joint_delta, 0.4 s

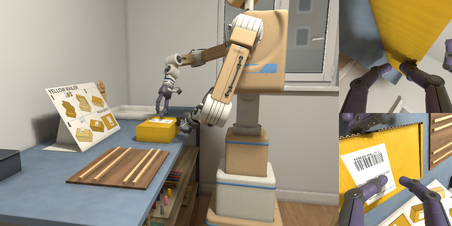R joints 74 19 -86 88 -55 -8 74, 427 -12 122, 13 53 -84, 20 82 54, 19, tips 0 -22 148, 0 13 146. L joints 18 25 -83 104 21 -28 -126, 324 -31 49, 58 -68 -45, 62 1 78, 12, tips 0 15 146, 0 -14 147. Torso joints 558. Base. Camera 27 1252 362, 26 -95 -18, -96 -27 -1

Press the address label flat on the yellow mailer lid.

R495415475281537576390494t500507498i500500500 L500500500500500500500501t500501501i500500500 B500500500
